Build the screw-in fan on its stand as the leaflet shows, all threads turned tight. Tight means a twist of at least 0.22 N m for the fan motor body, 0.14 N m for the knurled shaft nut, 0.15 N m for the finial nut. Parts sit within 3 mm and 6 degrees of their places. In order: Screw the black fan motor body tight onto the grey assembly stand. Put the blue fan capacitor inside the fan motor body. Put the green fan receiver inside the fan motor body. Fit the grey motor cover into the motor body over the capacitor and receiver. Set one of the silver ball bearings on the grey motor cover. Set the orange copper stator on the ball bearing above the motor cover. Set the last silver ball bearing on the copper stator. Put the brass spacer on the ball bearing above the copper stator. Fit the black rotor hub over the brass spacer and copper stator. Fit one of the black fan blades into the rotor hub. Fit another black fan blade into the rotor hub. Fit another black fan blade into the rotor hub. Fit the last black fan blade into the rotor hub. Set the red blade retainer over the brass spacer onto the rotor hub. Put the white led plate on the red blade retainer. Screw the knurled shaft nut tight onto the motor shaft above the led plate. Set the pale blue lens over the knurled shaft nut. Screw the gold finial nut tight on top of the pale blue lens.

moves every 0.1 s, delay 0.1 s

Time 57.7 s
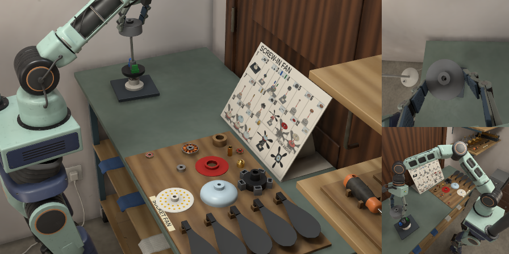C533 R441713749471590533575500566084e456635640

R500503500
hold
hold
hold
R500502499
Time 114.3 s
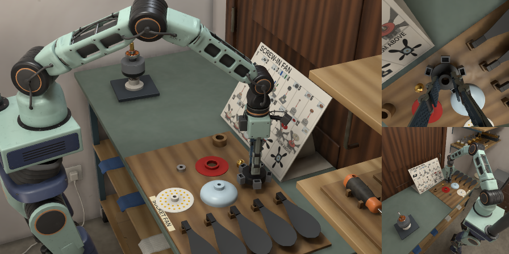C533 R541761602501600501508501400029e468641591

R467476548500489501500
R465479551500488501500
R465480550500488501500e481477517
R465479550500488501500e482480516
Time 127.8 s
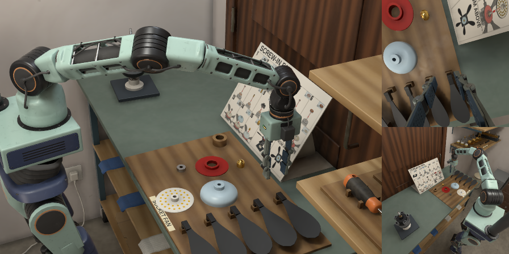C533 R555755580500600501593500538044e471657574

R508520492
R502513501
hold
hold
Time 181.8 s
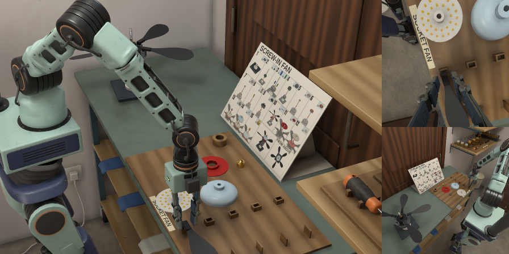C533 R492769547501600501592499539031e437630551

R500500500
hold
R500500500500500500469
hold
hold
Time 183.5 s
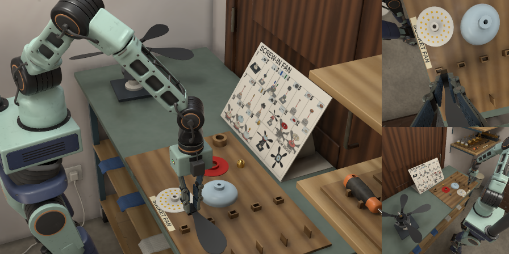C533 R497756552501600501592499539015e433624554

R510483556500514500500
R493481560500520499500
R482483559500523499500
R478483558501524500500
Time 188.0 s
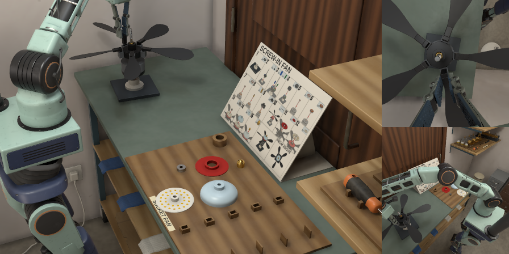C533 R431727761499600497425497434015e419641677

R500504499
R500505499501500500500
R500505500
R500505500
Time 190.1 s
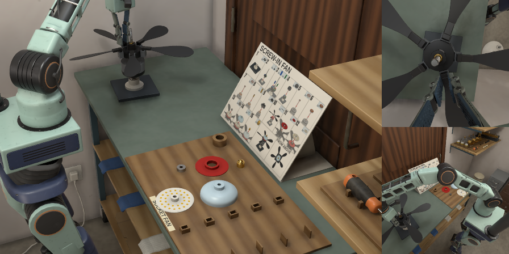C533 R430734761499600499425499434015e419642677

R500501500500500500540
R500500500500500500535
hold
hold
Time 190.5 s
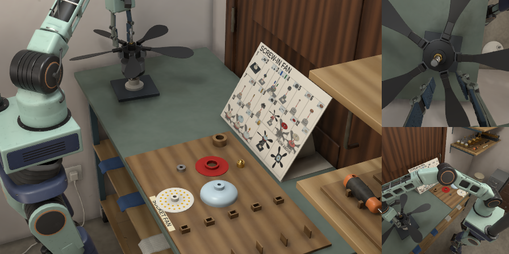C533 R430734761499600499425499434060e419642677

hold
R500494500
R500485500
R504475493
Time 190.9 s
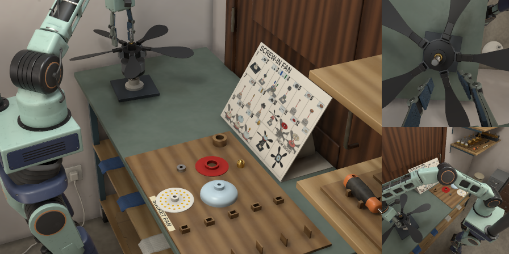C533 R430732761499600499425499434061e419641677

R510468483500499500500
R520476467500498500500
R527493452500497500500
R532504446500497500500
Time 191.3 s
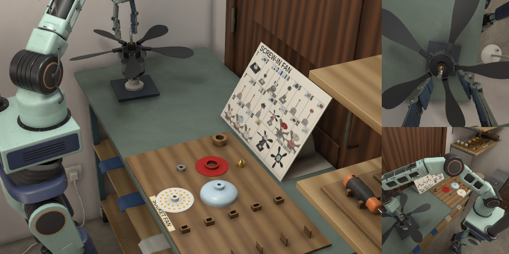C533 R437722751500600500426499432061e421631669

R533506444499497500500e515473461
R532506444499496500500
R533507445499496500500
R532506445499497501500
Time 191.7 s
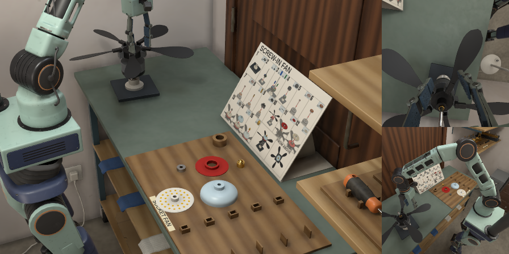C533 R451725726500600500430500428061e426618652

R532506444499497501500
R532506445500496500500
R532506445500496500500
R532506444499497500500e507492471
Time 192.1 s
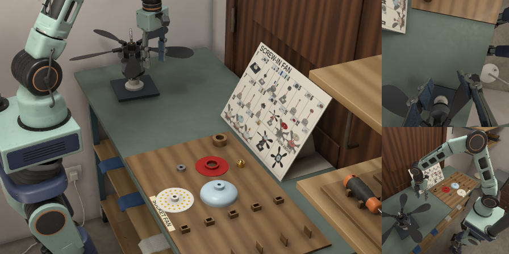C533 R465727702500600501434500425061e429611637

R533507444499497500500
R533506446500497500500
R532506445500497500500
R532506445500496500500
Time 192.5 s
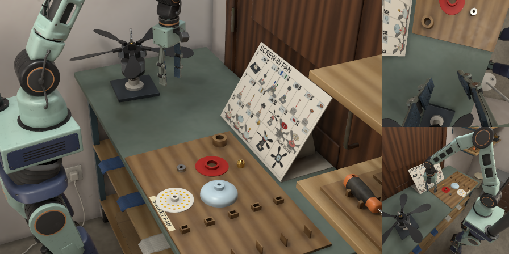C533 R480730677500600501438501422061e431608625

R532506445499496500500
R533506445499497499500
R533507445500497499500e512504476
R532507445500497500500
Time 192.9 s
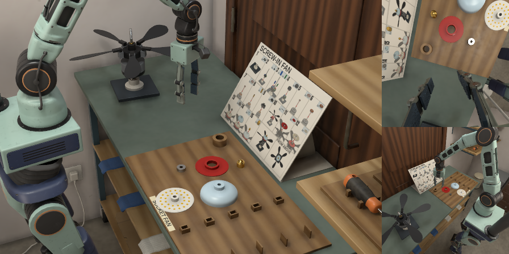C533 R494733652500600501442501418061e435608615

R532508445500496500500
R529516451
R524527459499498500500
R517536473499498499500
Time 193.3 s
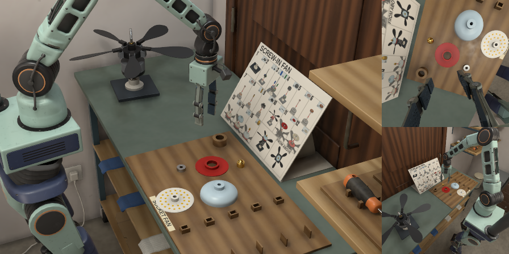C533 R507739629500600501446501416061e442612605

R510543484
R504545494500499499500
R501544498e524523500
R500536500
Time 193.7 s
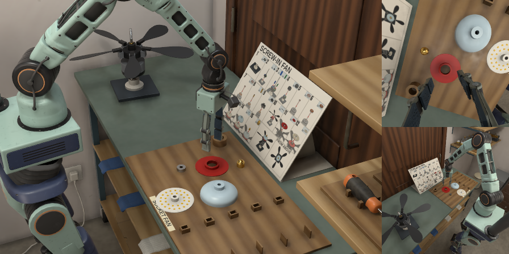C533 R511758623500600501448501415061e453621603

R500525501
R500514501
R500505500
hold
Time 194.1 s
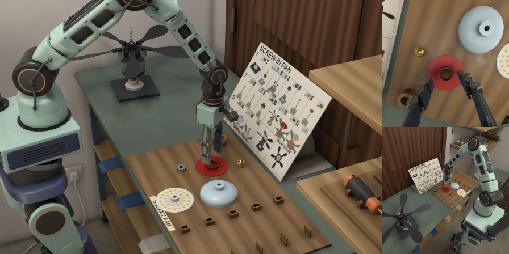C533 R511767623501600501448501415061e459628603

hold
R500507500
R500515500
R500517500
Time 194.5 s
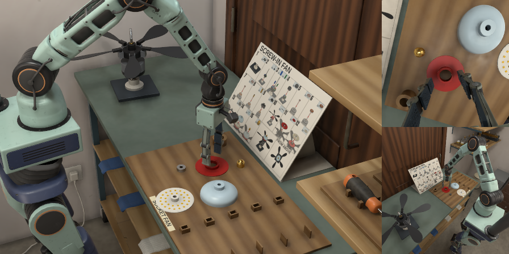C533 R511769623501600501448501415061e460628604

R500516500
R500509500
hold
hold
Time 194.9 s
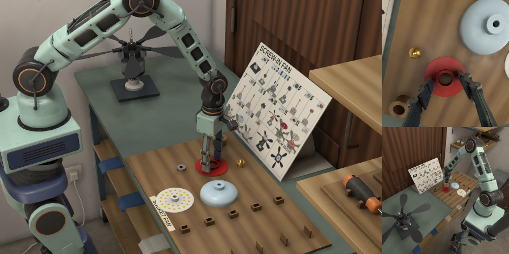C533 R511775623501600501448501415061e463632605

R500500500500500500460
R500500500500500500460
R500500500500500500460
R500500500500500500460
R500500500500500500490
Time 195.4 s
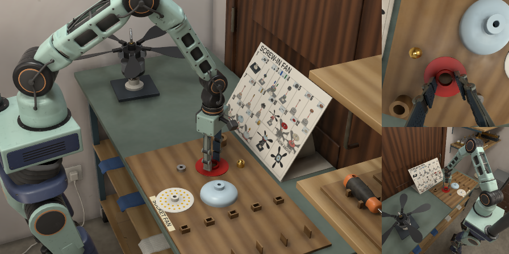C533 R511775623501600501448501415045e463632605

R500500500500500500490
R500500500500500500490
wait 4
R500492500
R499482501
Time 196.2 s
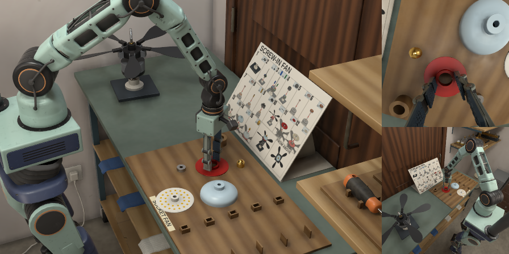C533 R511775623501600501448501415044e463632605

R495470507500498500500
R490462517500496500500
R483464532499493501500
R476471543499490501500e480481515
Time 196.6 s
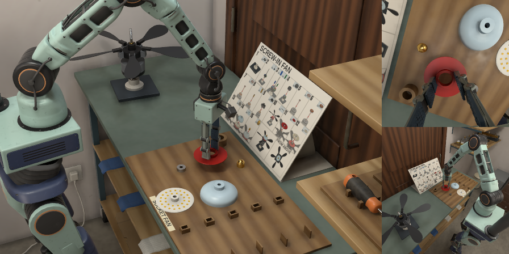C533 R509763627501600501451502413044e456624605

R473475550500488500500
R471476549500487500500
R471476549500487501500
R472476550500488501500
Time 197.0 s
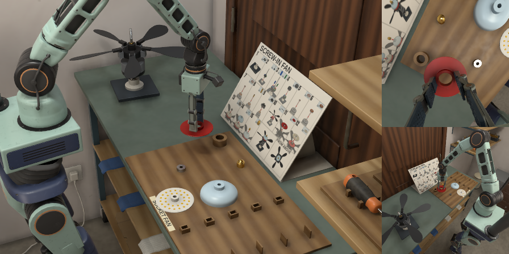C533 R498751647501600500467501406044e447616613

R472477550501488501500
R473477550501488501500
R472475551500488500500
R472476550500488500500e490497514
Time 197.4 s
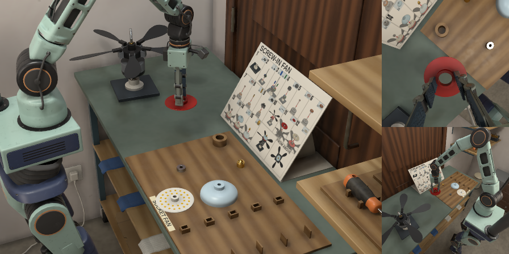C533 R485740670500600501485501401044e439612621

R472476550500487501500e493500513
R472476550501487501500e493501516
R472477551501488500500e494502518
R472476551500488500500
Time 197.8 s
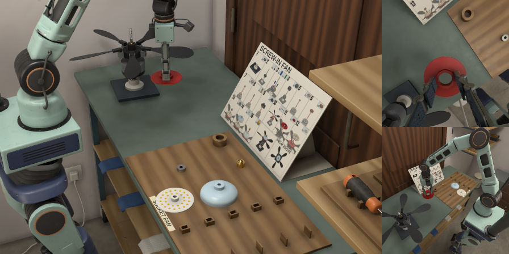C533 R473729692500600501504501400044e435611628

R472476550500488500500
R472476551501487500500
R472476550501487500500
R472476550500488501500
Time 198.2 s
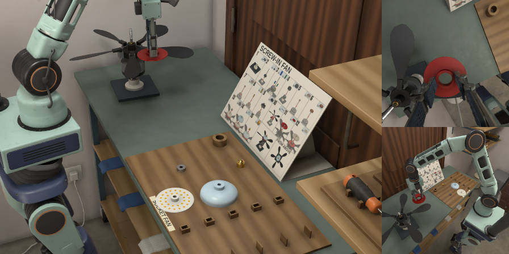C533 R460718714500600501523501403044e432613638

R472477550500488500500
R472477551501488500500
R472480550501488500500
R475488545501489500500e494526535
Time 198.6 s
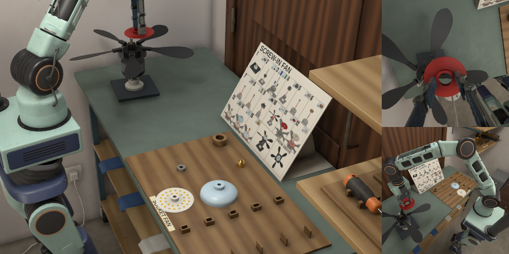C533 R448708737500600500541500409044e430620652

R483506531501493500500
R492521516501496500500
R498526505
R500527500
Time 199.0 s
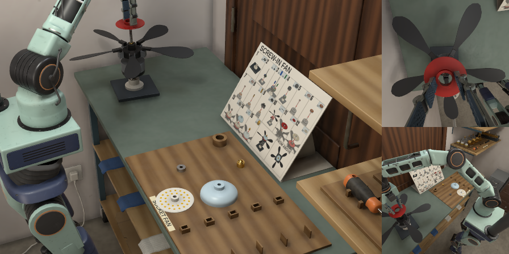C533 R440709751499600500551501414044e428630663

R501526499
R501526500
R501522500
R500517500
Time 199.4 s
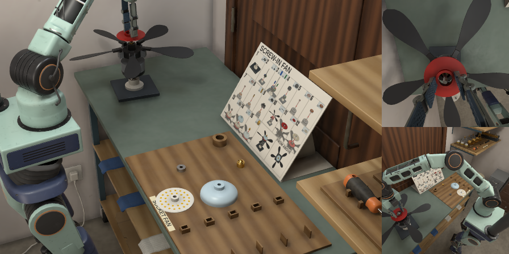C533 R440721751499600501551501414044e430632665

R500509500
R500503500
hold
hold
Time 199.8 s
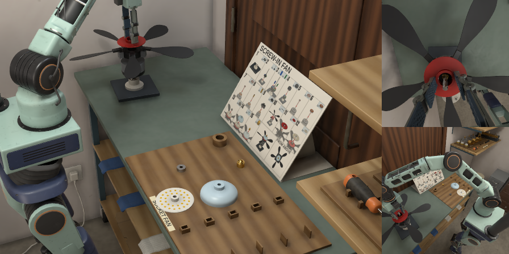C533 R440725751499600501551501414044e431633665

R500500500
R500501500
R500503500
R500504500
R500503500
R500502500
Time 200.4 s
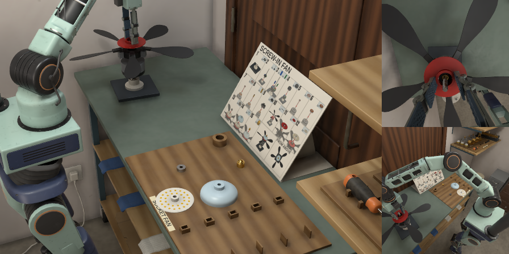C533 R440726751499600501551501414044e431634665

R500502500
R500503500
hold
R500502500
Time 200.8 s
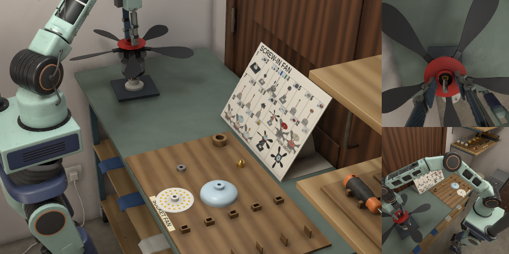C533 R440728751499600501551501414044e431634666

R500502500
R500504500
R500505500
R500505500
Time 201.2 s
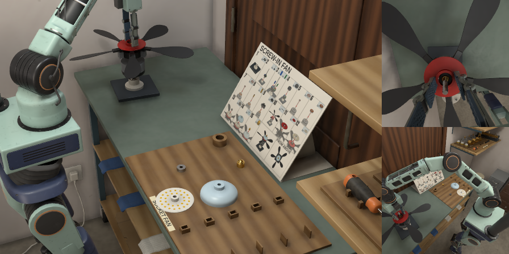C533 R440729751499600501551501414044e431634666

R500504500
hold
R500500500
hold
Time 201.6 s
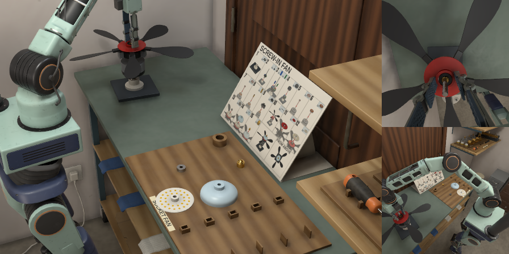C533 R440730751499600501551501414044e431635666

hold
hold
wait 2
R500500500500500500515
hold
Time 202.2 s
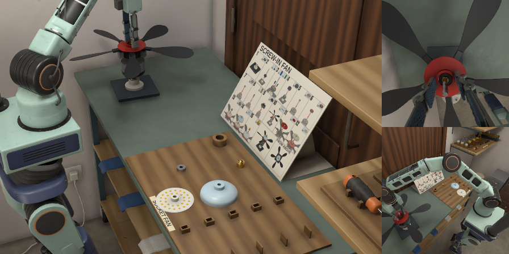C533 R440730751499600501551501414044e431634666

hold
hold
R500496500
R500488500
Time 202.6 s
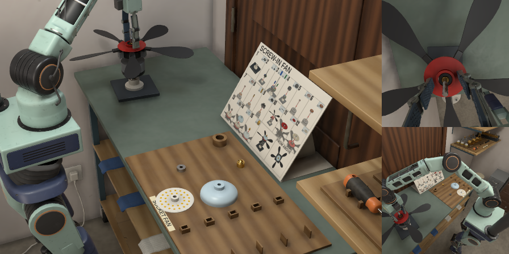C533 R440730751499600501551501414060e431634666

R500477500
R500466500
R501459496500501500500
R502456488500502500500
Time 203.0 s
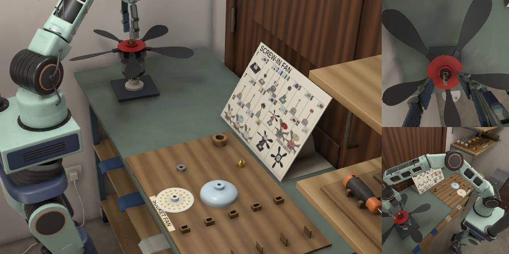C533 R440718751499600501551502414060e430631664

R506464475500505500500
R511483458499508500500
R514501447499510500500
R516513442499511500500e500472456
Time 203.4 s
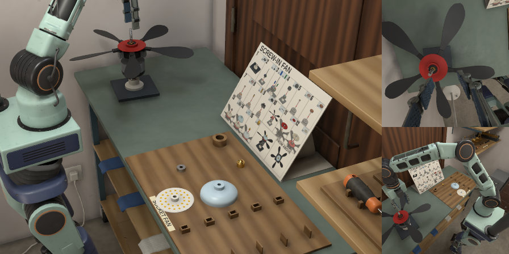C533 R443706737500600501543501410060e428620653

R515518441500511501500
R515520442500511501500
R515521441499511500500
R515521441498512500500
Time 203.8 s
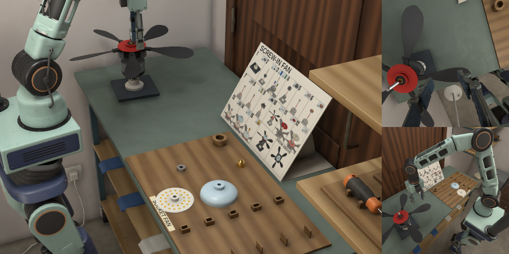C533 R450714711500600502527502404060e426609635

R515520442499512500500
R515520441499511500500
R515520441499511500500
R514520442499511501500
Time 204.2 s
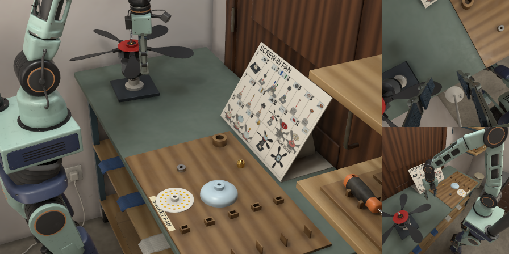C533 R457723685500600502510502400060e420603623

R514520442499511501500
R515520441499511500500
R515520441499512499500
R515520442499512500500e505500484
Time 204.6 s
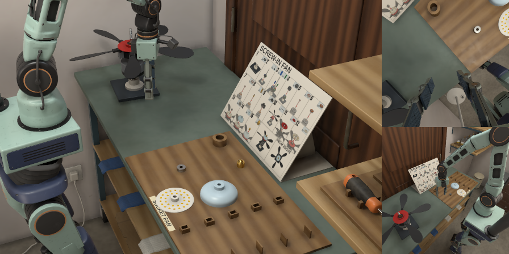C533 R463732659500600501492501400060e418601615

R515521441499511500500
R515521442500511500500
R515520442499511500500
R515519442499511500500
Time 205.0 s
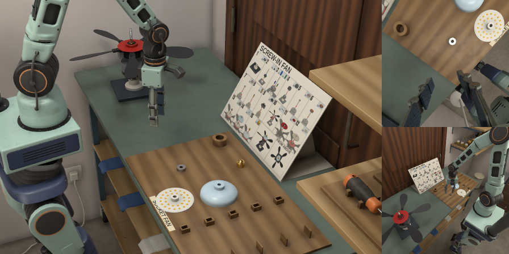C533 R470742633500600502475502403060e421601608

R515520442499511499500
R515520442499512499500
R515520442499512500500
R516520441499511500500
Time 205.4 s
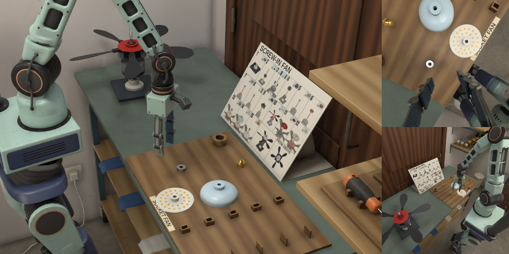C533 R476751607500600501458501409060e429605600

R515521445499510499500e521516472
R513524453499509499500
R509525467499507500500
R505523485
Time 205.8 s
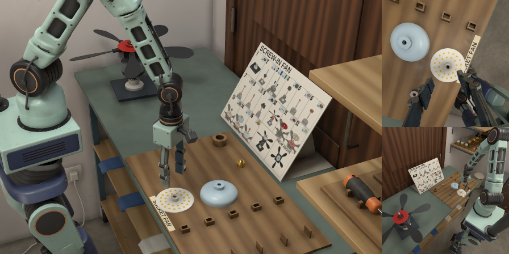C533 R482761584500600501445501416060e439612587

R502516497
R500507501
hold
hold
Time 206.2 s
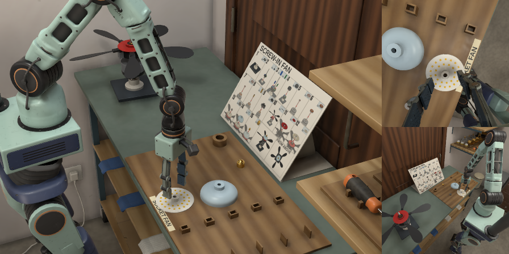C533 R483767582500600501444501417060e445617585

hold
R500508500500500500480
R500516500
R500519500
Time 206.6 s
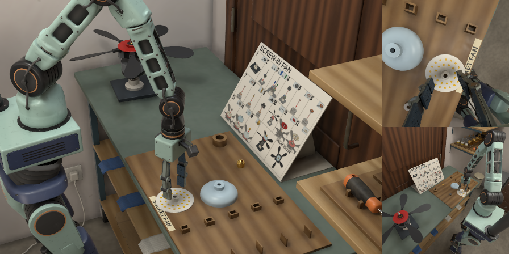C533 R483769582500600501444501417054e446618585

R501517500
R500510501
hold
hold
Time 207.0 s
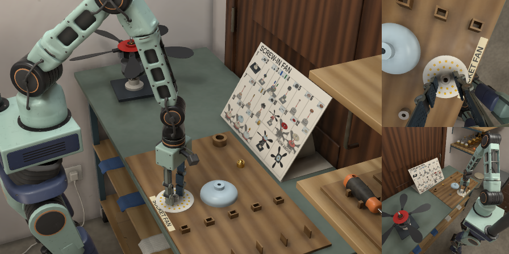C533 R483775582500600501444501417040e451622584

hold
R500500499500500499460
hold
R500500500
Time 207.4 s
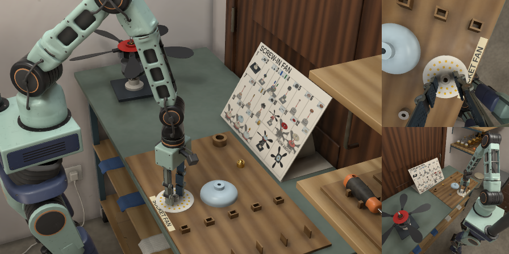C533 R483775582501600501444501417038e451622584

hold
hold
hold
hold
